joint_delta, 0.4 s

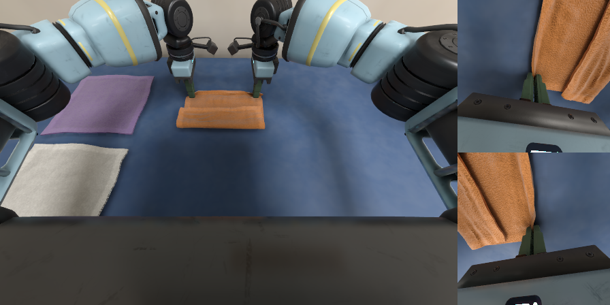R joints 125 12 -93 57 -86 89 -46, 647 -94 16, -3 1 -100, 100 1 -3, 3. L joints 126 16 -94 59 95 -89 -47, 648 128 15, -3 -1 -100, -100 -1 4, 4. Torso joints 293. Base. Head 0 61. Camera 213 0 376, 48 0 -87, 0 -100 0

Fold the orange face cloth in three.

R498505499511499498506497 L498504499510499501506502 B500500500
